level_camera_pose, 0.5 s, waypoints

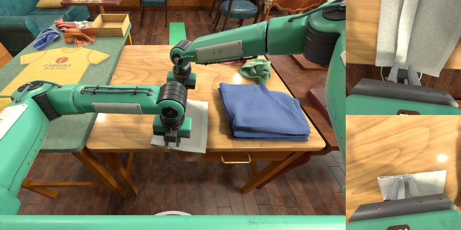R 33 489 504, 0 100 0, 99 0 -11, 27. L -1 488 281, 0 100 1, 99 0 -11, 27. Base. Head 0 50. Camera 1296, 0 77 64, 100 0 0
R508622376500600500599500489027 L500622320500600501599500489027 B500500500 E500500

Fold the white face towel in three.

R516620375501600499599499489031 L507620319500600501599500489029
